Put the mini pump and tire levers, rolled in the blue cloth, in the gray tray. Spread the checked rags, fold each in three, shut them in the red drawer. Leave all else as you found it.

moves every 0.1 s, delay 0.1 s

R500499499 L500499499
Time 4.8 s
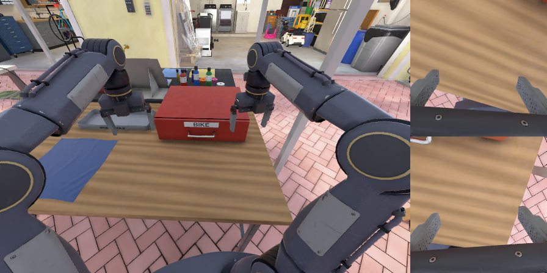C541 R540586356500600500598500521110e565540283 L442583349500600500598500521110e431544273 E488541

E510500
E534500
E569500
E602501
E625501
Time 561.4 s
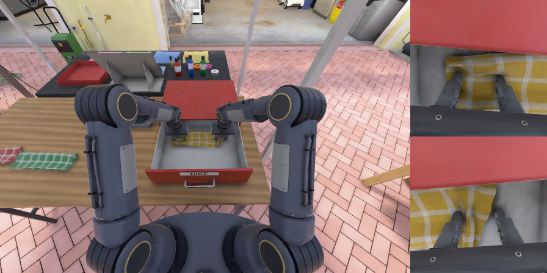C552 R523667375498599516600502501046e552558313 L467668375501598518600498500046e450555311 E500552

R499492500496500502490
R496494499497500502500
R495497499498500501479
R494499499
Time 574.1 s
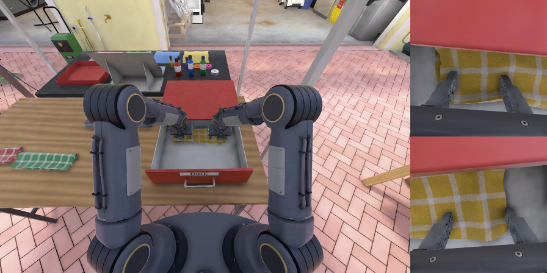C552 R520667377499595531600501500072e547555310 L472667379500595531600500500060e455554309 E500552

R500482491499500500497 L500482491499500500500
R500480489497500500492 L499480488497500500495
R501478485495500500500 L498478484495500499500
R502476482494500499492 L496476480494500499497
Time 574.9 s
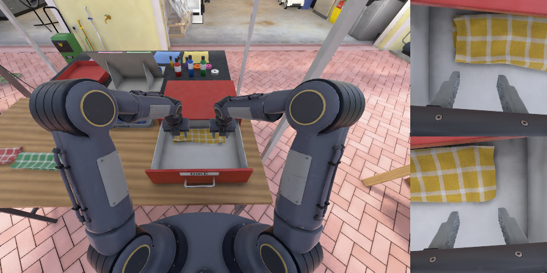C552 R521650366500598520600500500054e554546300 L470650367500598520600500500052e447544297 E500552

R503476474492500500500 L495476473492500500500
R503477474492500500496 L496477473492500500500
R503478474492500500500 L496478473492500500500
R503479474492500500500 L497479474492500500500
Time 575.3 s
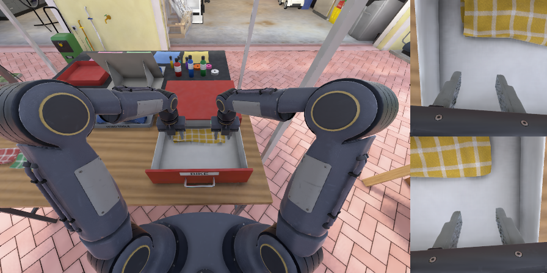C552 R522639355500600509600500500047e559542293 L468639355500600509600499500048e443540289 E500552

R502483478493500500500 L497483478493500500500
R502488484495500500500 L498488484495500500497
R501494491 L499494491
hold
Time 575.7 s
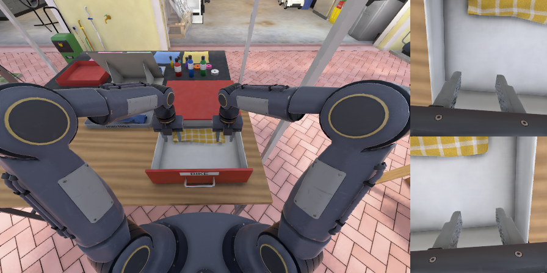C552 R523633347500600500600500500047e562540288 L467633347501600500600499500048e440538284 E500552

hold
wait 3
B500501500
B500505500
B500511500
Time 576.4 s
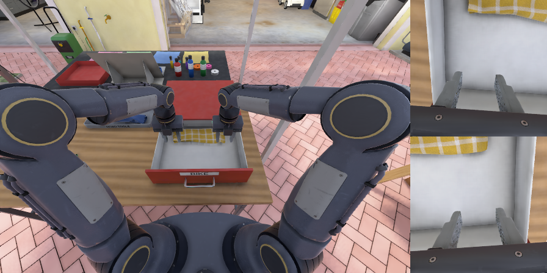C552 R523633346500600500600500500047e562540288 L467633347500600500600500500045e439538283 E500552

R499499499 B500518500
B500524500
B500530500
B500536501
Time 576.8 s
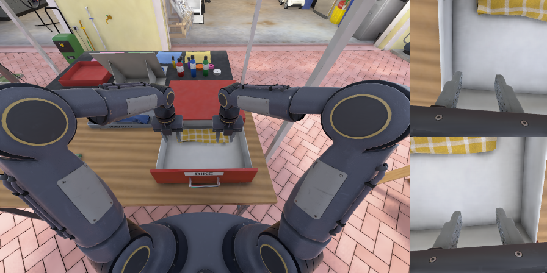C552 R523633347499600500600501500047e561540288 L467633347500600500600500500045e439538283 E500552

B500542501
B500547501
B500551500
B500555500
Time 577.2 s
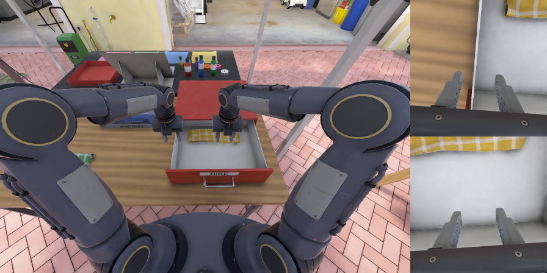C552 R523633346499600500600501500047e562540287 L467633347500600500600500500045e439538283 E500552

B500560500
B500564501
B500566501
B500571501
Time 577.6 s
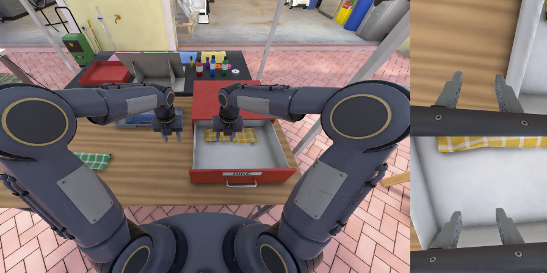C552 R523633346500600500600500500047e562540288 L467633347501600500600499500045e440538283 E500552

B500572501
B500574501
B500577501
B500577501
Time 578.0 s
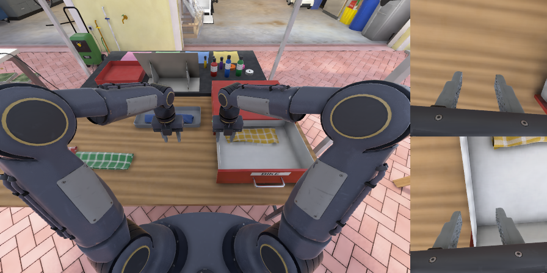C552 R523633346499600500600501500047e557540288 L467633347500600500600500500045e435538283 E500552

B500578500
B500579500
B500578501
B500577501
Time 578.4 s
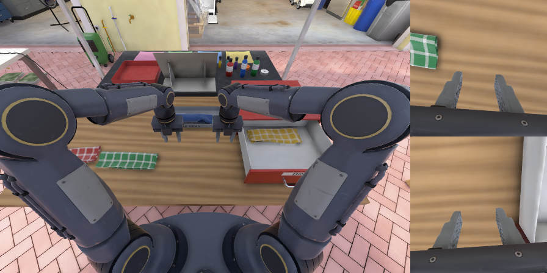C552 R523633346500600500600500500047e562540288 L467633347501600500600499500045e440538283 E500552

B500575501
B500573501
B500572501
B500569500
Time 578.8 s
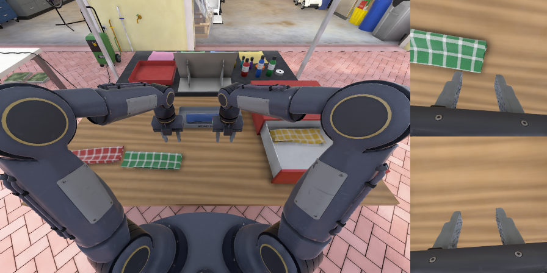C552 R523633346500600500600500500047e562540288 L467633347501600500600499500045e439538283 E500552

B500564500
B500561501
B500556501
B500552501
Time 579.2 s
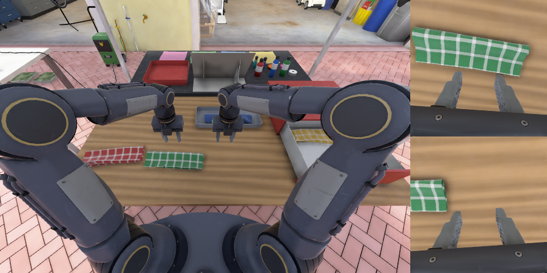C552 R523633346500600500600500500047e562540288 L467633347501600500600499500045e440538283 E500552

B500547500
L501499499 B500543500
B500538500
B500532501
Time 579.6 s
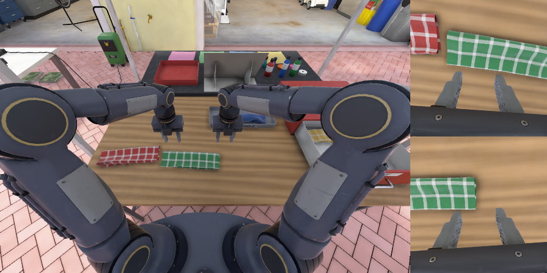C552 R523633346500600500600500500047e562540288 L467633347501600500600499500045e440538283 E500552

B500525501
B500519500
B500513500
B500507500
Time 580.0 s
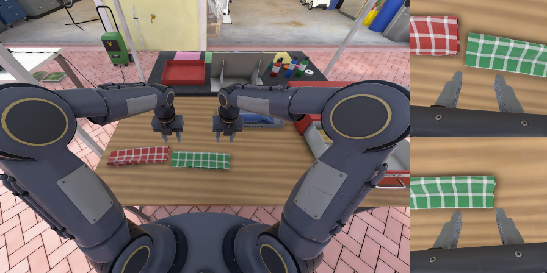C552 R523633346500600500600500500047e562540288 L467633347501600500600499500045e440538283 E500552

hold
hold
hold
hold
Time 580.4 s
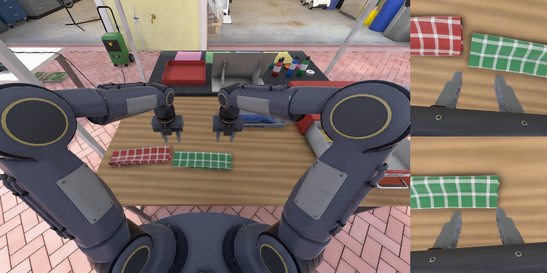C552 R523633346500600500600500500047e562540288 L467633347501600500600499500045e439538283 E500552

R500501499 L500501499
R501512498 L502512499
R502525497500501500500 L503525499500501500500
R503538495 L504538499500502501500
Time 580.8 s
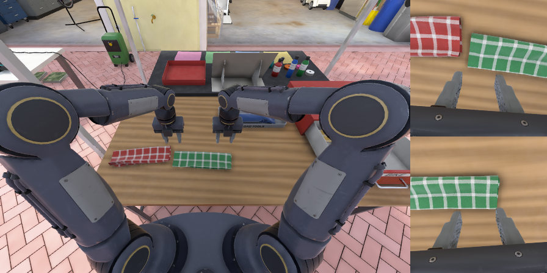C552 R523636346500600500600500500047e562540288 L467636347501600500600499500045e440538284 E500552

R504545495500502500500 L505545499500502501500
R504546495500502500500 L506546499500502501500
R503541496500502499500 L505541499501502501500
R502535496501502499500 L504535499501502501500
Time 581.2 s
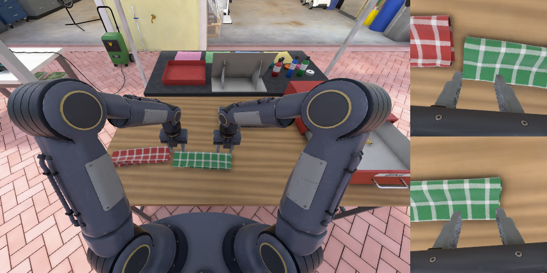C552 R524654345500600500600500497047e559544295 L469654347499600499600501497045e445542293 E500552

R502532496 L503532498500502500500
R501525498 L501525499
R500520499500501500500 L500520499501501500500
R500516499 L500516499
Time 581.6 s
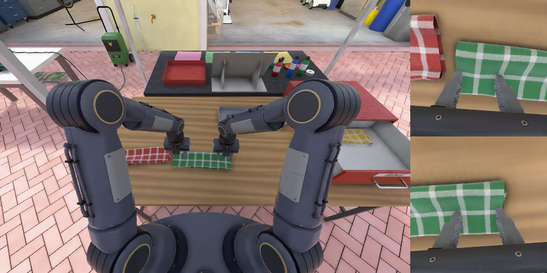C552 R525667344501600500600499495047e555548302 L470667347499600500600501495045e449547301 E500552

R500513499 L500513499
R501510499 L500509499
R500505500 L500505499
R500501499500500500497
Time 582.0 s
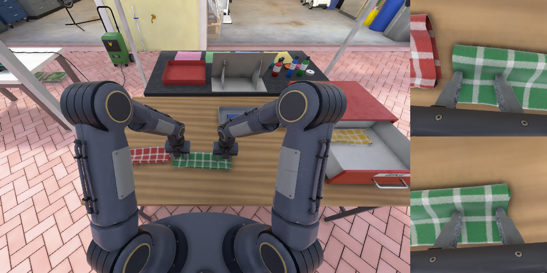C552 R525672344501600500600499495047e553551305 L470672347499600500600502495045e451550305 E500552

hold
R500499499
hold
hold
hold
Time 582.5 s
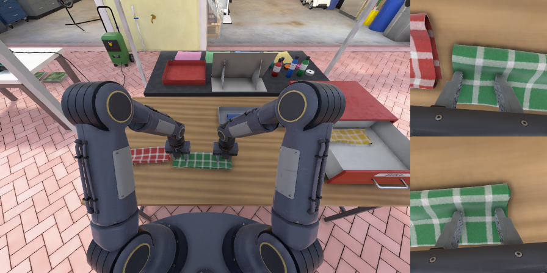C552 R525672344501600500600499495045e553551306 L470672347499600500600502495045e451550305 E500552

hold
R500500499 L500500500
R500502499 L500502500
R500503499 L500503499
R500503500 L500504499
R500503500 L500504499
